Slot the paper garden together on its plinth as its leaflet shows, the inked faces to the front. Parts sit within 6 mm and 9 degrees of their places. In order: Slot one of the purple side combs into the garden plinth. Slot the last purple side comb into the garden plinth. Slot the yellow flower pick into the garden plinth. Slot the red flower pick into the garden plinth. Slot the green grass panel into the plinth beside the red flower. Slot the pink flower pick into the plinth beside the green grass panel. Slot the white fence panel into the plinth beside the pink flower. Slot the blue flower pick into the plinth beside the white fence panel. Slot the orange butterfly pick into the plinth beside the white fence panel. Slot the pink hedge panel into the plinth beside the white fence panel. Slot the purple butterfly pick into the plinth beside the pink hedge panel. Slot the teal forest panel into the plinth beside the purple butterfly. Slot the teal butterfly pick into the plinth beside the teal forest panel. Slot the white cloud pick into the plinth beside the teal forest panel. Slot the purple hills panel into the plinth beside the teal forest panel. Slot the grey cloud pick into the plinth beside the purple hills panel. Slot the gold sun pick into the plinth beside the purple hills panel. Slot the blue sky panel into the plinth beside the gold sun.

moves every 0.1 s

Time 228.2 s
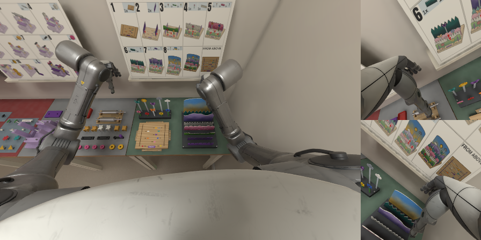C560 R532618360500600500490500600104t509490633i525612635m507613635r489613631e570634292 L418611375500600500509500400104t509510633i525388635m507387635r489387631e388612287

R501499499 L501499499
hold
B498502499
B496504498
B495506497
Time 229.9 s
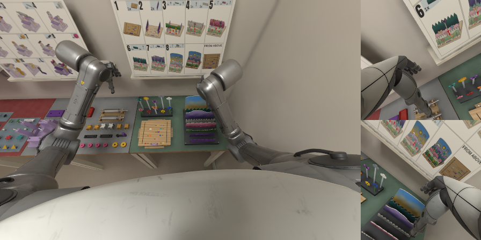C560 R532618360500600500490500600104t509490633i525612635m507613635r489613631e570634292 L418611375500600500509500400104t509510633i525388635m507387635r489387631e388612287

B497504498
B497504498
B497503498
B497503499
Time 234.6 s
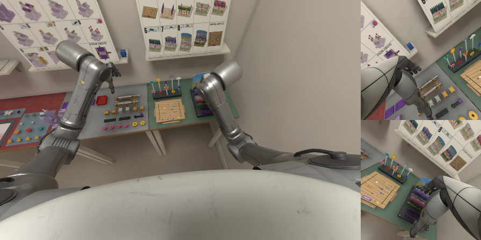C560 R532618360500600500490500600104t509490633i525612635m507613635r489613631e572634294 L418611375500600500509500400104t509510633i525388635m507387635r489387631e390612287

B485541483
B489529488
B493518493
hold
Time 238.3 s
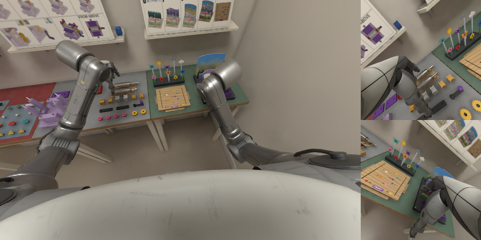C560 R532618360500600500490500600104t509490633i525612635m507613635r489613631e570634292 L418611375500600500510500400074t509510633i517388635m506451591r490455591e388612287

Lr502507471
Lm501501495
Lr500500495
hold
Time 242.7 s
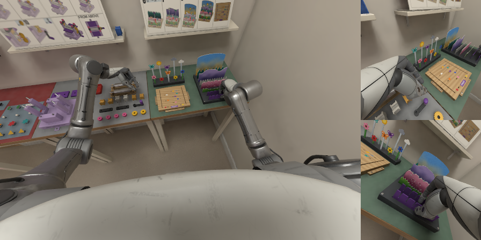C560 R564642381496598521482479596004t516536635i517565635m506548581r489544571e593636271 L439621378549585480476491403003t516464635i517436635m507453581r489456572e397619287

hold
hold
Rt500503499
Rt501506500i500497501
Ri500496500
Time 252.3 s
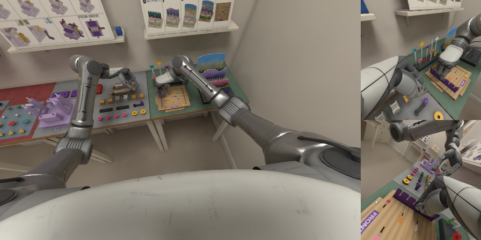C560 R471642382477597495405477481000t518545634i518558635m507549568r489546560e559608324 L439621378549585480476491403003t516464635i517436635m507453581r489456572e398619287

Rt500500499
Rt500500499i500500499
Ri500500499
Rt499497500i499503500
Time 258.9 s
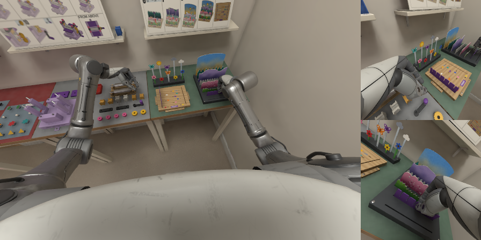C560 R563642389498599514481486597000t518546633i518557635m507547576r489543568e597630282 L439621378549585480476491403003t516464635i517436635m507453581r489456572e397619287

R499493499t505540476i509461474m500500497r500500497
R500489499t505539476m500500497r500500497
R501485499t505539476i509460473m500500497r500500497
R500477499t505539476m500500497r500501497
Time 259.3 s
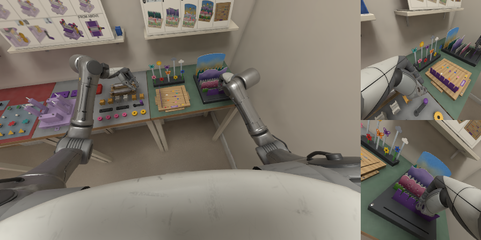C560 R563637389498599514481486597000t518546633i518557635m507548573r489543564e598629284 L439621378549585480476491403003t516464635i517436635m507453581r489456572e397619287

R498465499500499500500t505539476m500500497r500501497
R494460499500494500500t505539476m500500497
R489462499500487500500t505539476m500500497r500501498
R485468499501483500500t505539476m500501498
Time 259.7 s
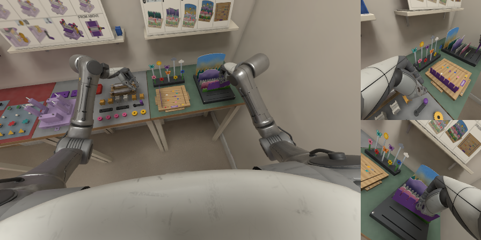C560 R559621389496599514469485594000t518546633i518557635m507548569r489545561e601624291 L439621378549585480476491403003t516464635i517436635m507453581r489456572e397619287

R482474499501481500500t505539477m500501498r500501499
R479480499500480500500t505539477r500502499e502486518
R477485499500479500500t505539477
R474490499501480500500t505539476
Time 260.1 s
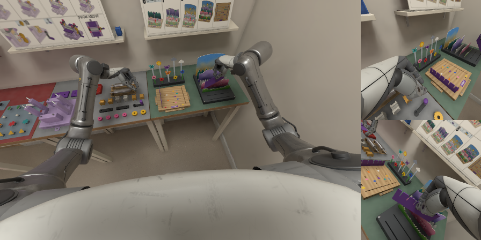C560 R550614389493599513443485581000t518546633i518557635m507549567r489547560e603617299 L439622378549585480476491403003t516464635i517436635m507453581r489456572e397619287

R472495498501480500500t505539476
R470498498501480500500t505539477
R470499499501480501500t505539477
R470501499501480501500t505539477
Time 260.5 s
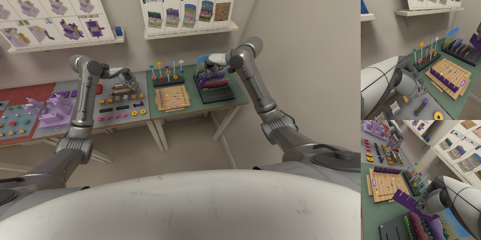C560 R537613389490599512421484560000t518546633i518557635m507549567r489547560e602613305 L439622378549585480476491403003t516464635i517436635m507453581r489456572e397619287

R471503499500480500500t505539477
R472506499500480500500t504539477
R473510499501480501500t504539477
R474514498501480501500t504539477e484498512
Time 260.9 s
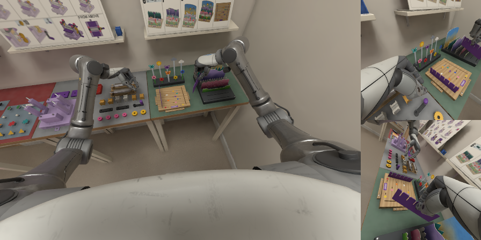C560 R525617389487599509407484534000t518546633i518557635m507549567r489547560e598610311 L439622378549585480476491403003t516464635i517436635m507453581r489456572e397619287

R476516498501480500500t504539477e482498513
R477517499501481500500t504539477
R476518499501481500500t504539477
R477518499501481500500t504539477
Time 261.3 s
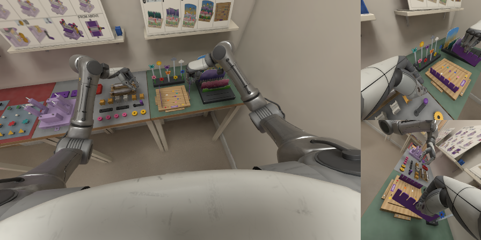C560 R514625388485599506401485505000t518546633i518557635m507549567r489547560e591609317 L439621378549585480476491403003t516464635i517436635m507453581r489456572e397619287

R478517499501481500500t504539477
R482514499501484500500t504539477
R486510498500489500500t504539477
R492505499500493500500t504539477
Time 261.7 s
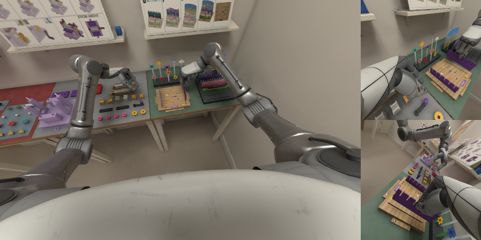C560 R507631388484599503402485484000t518546633i518557635m507549567r489547560e584606322 L439621378549585480476491403003t516464635i517436635m507453581r489456572e397619287

Rt504539477
Rt504539477
Rt504539477
Rt504539477
Rt504539477
Rt504539477
R501503499t504539477
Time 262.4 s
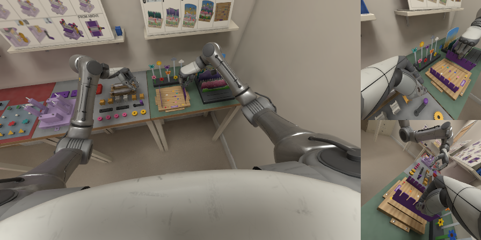C560 R507631388484599503403485483000t518546633i518557635m507549567r489547560e583606322 L439621378549585480476491403003t516464635i517436635m507453581r489456572e397619287

R501508499501499499500t504539477
R501511498t504539477
R501511499501498499500t504539477i509459472
R500508499t504538477
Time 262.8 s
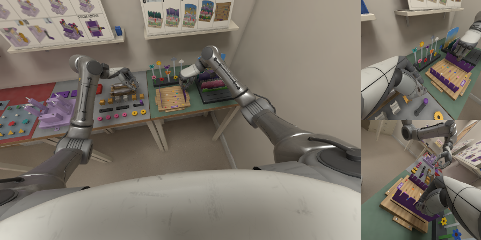C560 R507636388485599504403486481000t518546633i518557635m507549567r489547560e582607322 L439621378549585480476491403003t516464635i517436635m507453581r489456572e397619287

Rt504538477
Rt504538477
Rt504538477
R501499499t504538477
Rt504538477
Rt503538477
R501499499t503538477
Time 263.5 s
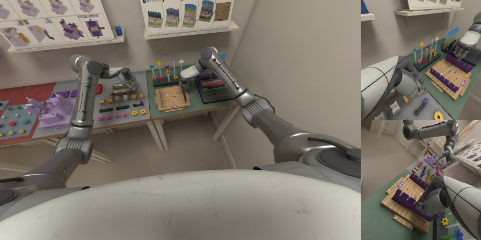C560 R507637388485599504403486480000t518546633i518557635m507549567r489547560e582607322 L439621378549585480476491403003t516464635i517436635m507453581r489456572e397619287

Rt503538477
Rt503538477
Rt503538477
Rt503538477
Rt503538477
Rt503538477
Rt503538477
Rt503538477
Rt503538477
Rt503538477
R501501498t503538477
R500503498t503538477
R500504499499500500500t503538477
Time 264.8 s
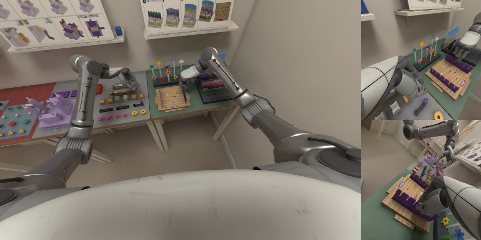C560 R507637388485599504403486480000t518546633i518557635m507549567r489547560e582607321 L439621378549585480476491403003t516464635i517436635m507453581r489456572e397619287

R500504500498500500500t503538477
R500503501498500499500t503538477
R500502500498500499500t503538478
R500501500497500499500t503538478
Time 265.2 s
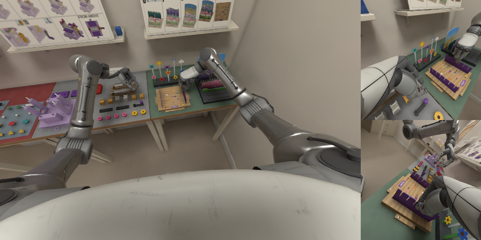C560 R507639389486599501403486481000t518546633i518557635m507549567r489547560e581607322 L439621378549585480476491403003t516464635i517436635m507453581r489456572e397619287

R501501500t503538477
R500501500499500500500t503538477
Rt503538477
Rt503538477
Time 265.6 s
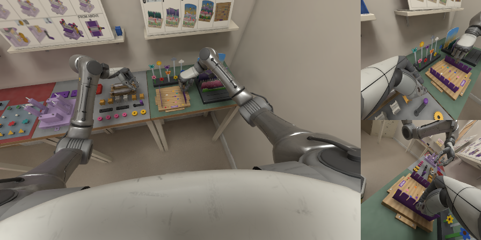C560 R507640389486599498403486481000t518546633i518557635m507549567r489547560e580606323 L439621378549585480476491403003t516464635i517436635m507453581r489456572e397619287

Rt503538477
Rt503538477
Rt503538477
R501499499t503538477
R501502499499500500500t502538477
R501505499t502538477
R501503499499500501500t502538477
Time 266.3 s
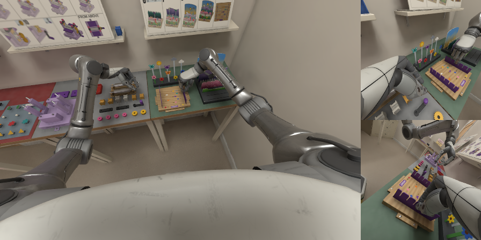C560 R507642389486599497403486481000t518546633i518557635m507549567r489547560e580606323 L439621378549585480476491403003t516464635i517436635m507453581r489456572e397619287

Rt502538477
R500499499500500500500t502538477i509459471
Rt502538477
Rt502538477
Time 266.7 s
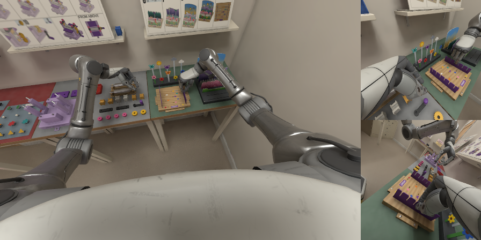C560 R507642389486599497403486481000t518546633i518557635m507549567r489547560e579606323 L439621378549585480476491403003t516464635i517436635m507453581r489456572e397619287

Rt502538478
R501499499t501523490i505475487
Rt500502499i500497499
Rt500500499i500501500
Rt500500499
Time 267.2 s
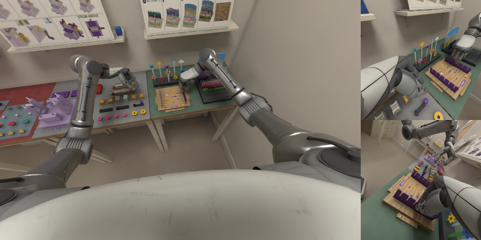C560 R507642389486599497403486481000t517544634i518558635m507549567r489547560e579606323 L439621378549585480476491403003t516464635i517436635m507453581r489456572e397619287

Ri500501500
Rt500500499
Rt500497500i500504500
Rt499493501i499506500m500499505r500498505
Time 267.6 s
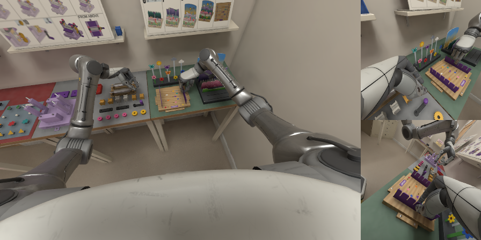C560 R507642389486599497403486481000t517542633i518560635m507549567r489547560e580606323 L439621378549585480476491403003t516464635i517436635m507453581r489456572e397619287

Ri499506500r500497507
Ri499502500m500499508r500497507
R500495499m500500505r500499506
R500485499m500501504
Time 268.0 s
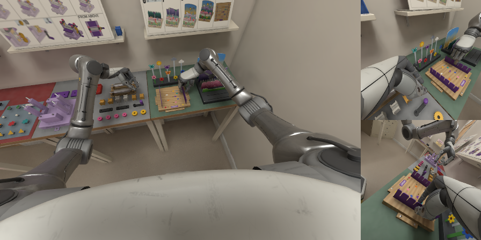C560 R507641389486599497403486481003t516536634i517565635m507547576r489543568e580606323 L439621378549585480476491403003t516464635i517436635m507453581r489456572e397619287

R500478500501503500500m500500502
R499475503502509500500m499500502r500500501
R498476505502515501500m499500502
R497478507503518501500m500500502
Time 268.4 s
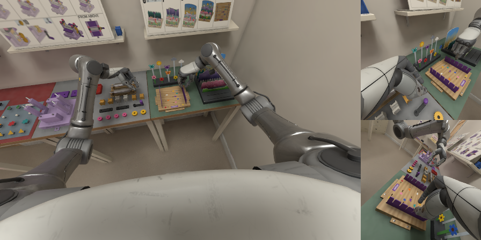C560 R507631391486599501401486493003t516536634i517565635m507548578r489544571e582605323 L439621378549585480476491403003t516464635i517436635m507453581r489456572e397619287

R496481508503519500500
R495483508503519500500m500499501
R494486509504519501500
R494489511504519501500
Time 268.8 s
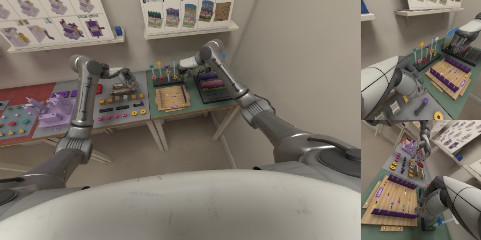C560 R504624395487599509403485521003t516536634i517564635m507547580r489544571e582608321 L439621378549585480476491403003t516464635i517436635m507453581r489456572e397619287

R493492513504519500500
R491495516504520500500
R491498517504520500500e478510497
R491499517504519500500
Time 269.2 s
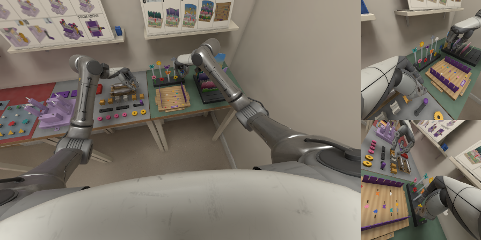C560 R501622403490598517413483547003t516536634i517564635m507547580r489544571e576611320 L439621378549585480476491403003t516464635i517436635m507453581r489456572e397619287

R491500517504519500500
R491501517504519500500
R491503516504519500500
R492504514504519500500
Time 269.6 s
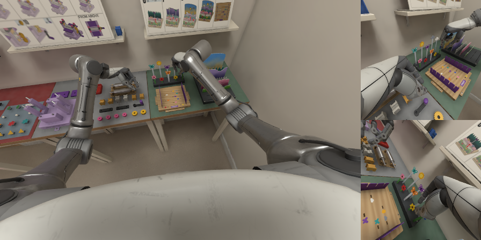C560 R498622411495597523430480569003t516536634i517564635m507547580r489544571e566614319 L439621378549585480476491403003t516464635i517436635m507453581r489456572e397619287

R493507512504518500500
R494510511504518499500e483502498
R494513509504517499500e490499501
R496514508504516499500e492498502
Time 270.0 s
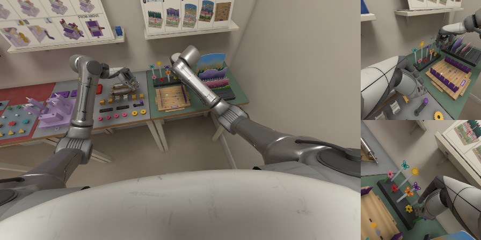C560 R495626417502596528451476584003t516536634i517564635m507547580r489544571e559615318 L439621378549585480476491403003t516464635i517436635m507453581r489456572e398619287

R497516507503516500500e491498502
R496515506503516500500e490497503
R496513505503514500500e490496504
R497510504503511500500e491496503
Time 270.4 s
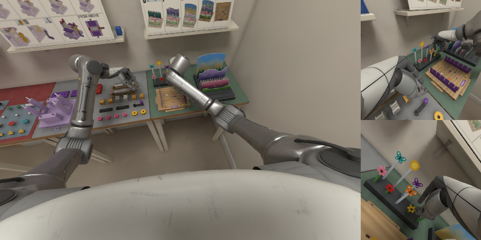C560 R493633420509595531471473592003t516536634i517564635m507547580r489544571e555614319 L439621378549585480476491403003t516464635i517436635m507453581r489456572e398619287

R499506502502507500500e494496503
R501502501501503500500
hold
hold
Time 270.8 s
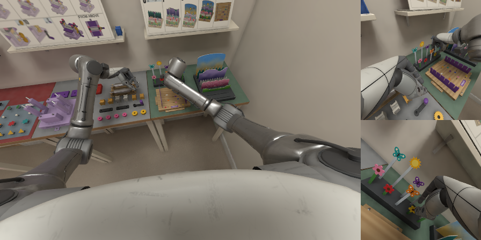C560 R493635421511594532477471593003t516536634i517564635m507547580r489544571e554614320 L439621378549585480476491403003t516464635i517436635m507453581r489456572e398619287

hold
R501504498
R501510498e503499501
R501512498e505497503
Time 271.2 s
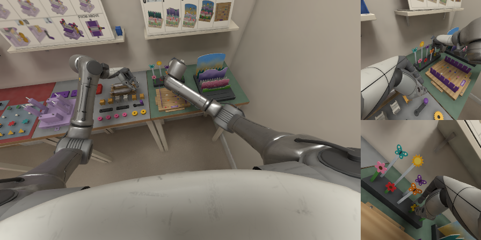C560 R493638421511594532477471593003t516536634i517564635m507547580r489544571e555614320 L439621378549585480476491403003t516464635i517436635m507453581r489456572e398619287

R501511499e505497503
R501506499e502498502
R501501499
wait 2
Rt500502500i500498500
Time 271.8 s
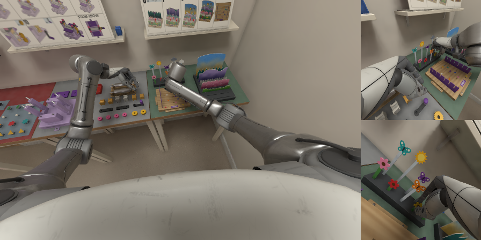C560 R493640421511594532477471593003t516536634i517564635m507547580r489544571e556613320 L439621378549585480476491403003t516464635i517436635m507453581r489456572e398619287

Rt500504500i500496500
hold
Rt501504500i501496500
Rt500504500i500496500
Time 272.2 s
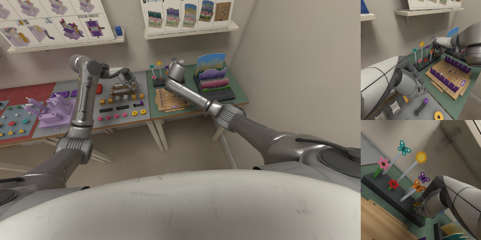C560 R493640421511594532477471593000t517540634i517560635m507547580r489544571e556613320 L439621378549585480476491403003t516464635i517436635m507453581r489456572e398619287

Ri500496500
Rt500504500i500496500
Rt500507497i501492497
Rt503524489i505476488m500500497r500500498
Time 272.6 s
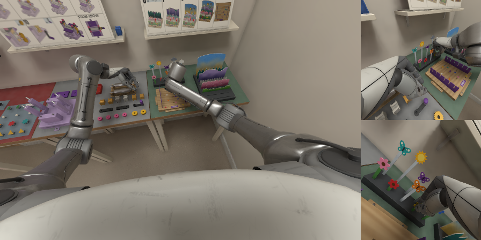C560 R493640421511594532477471593000t517543634i518558636m507547580r489544571e556613320 L439621378549585480476491403003t516464635i517436635m507453581r489456572e398619287

Rt505538478i508463476r500500497
Rt505540476i509461473m500500496r500500497
Rt505540476i509461473m500500497r500500497
Rt505539477m500500497r500500497
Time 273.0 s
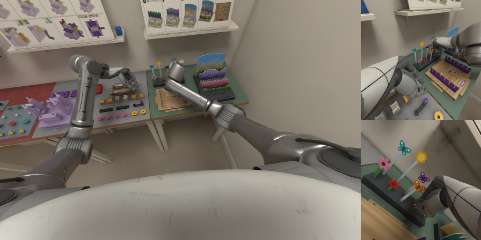C560 R493640421511594532477471593000t518546633i518556635m507547575r489544567e556613320 L439621378549585480476491403003t516464635i517436635m507453581r489456572e398619287

Rt505538477i509460473m500500497r500500497
R501497499t505538477m500500497r500501497
R501493499t505538477m500500497r500501497
R501488499t505538478m500500497r500501497
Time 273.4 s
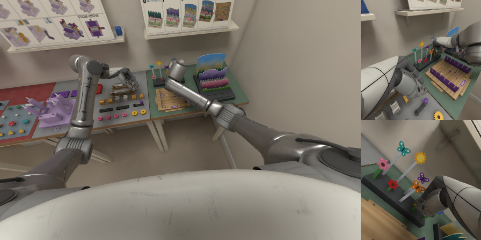C560 R493639421511594532477471593000t518546633i518557635m507547572r489545563e557613320 L439621378549585480476491403003t516464635i517436635m507453581r489456572e398619287

R501485499t505538478m500500497
R501480498t505538478m500501498r500501498
R501473496t505538477m500501498
R503472488t505538477m500501498r500502499
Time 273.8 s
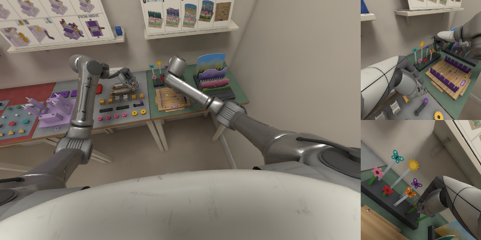C560 R493631420511594532477471593000t518546633i518557635m507548569r489546561e557611322 L439621378549585480476491403003t516464635i517436635m507453581r489456572e398619287

R505478475499501500500t505538478
R507487463498501499500t505538478e510510491
R508493456498501499500t505538478e512513487
R508495452498502499500t505538477e510515484
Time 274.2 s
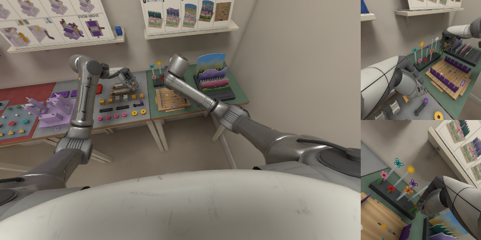C560 R495624406511595531478472593000t518546633i518557635m507548567r489547560e562615318 L439621378549585480476491403003t516464635i517436635m507453581r489456572e398619287

R508496451497502499500t505538477e507516483
R508497450t505538478e506516482
R508500451497501499500t504538478e505516481
R508506454t504538477i509460472e505516480
